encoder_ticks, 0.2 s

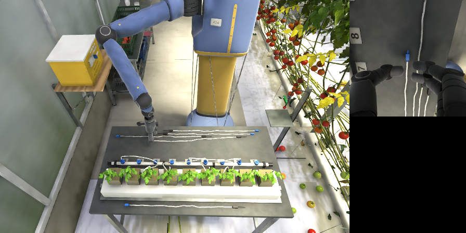R joints 88 52 -121 99 -58 -7 -50, 696 -408 837, 0 0 -100, -99 -10 0, 17, tips 0 -21 158, 15 19 160, -15 19 160. Torso joints 857. Base. Camera 1507 -84 2056, -63 -13 -77, -15 99 -4
3045,2644,675,3179,1389,1969,1475,17,0,-21,158,15,19,160,-15,19,160,857,0,0,2048

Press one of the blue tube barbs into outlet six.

3045,2644,674,3179,1389,1970,1475,17,0,-21,159,15,19,160,-15,19,160,857,0,0,2048
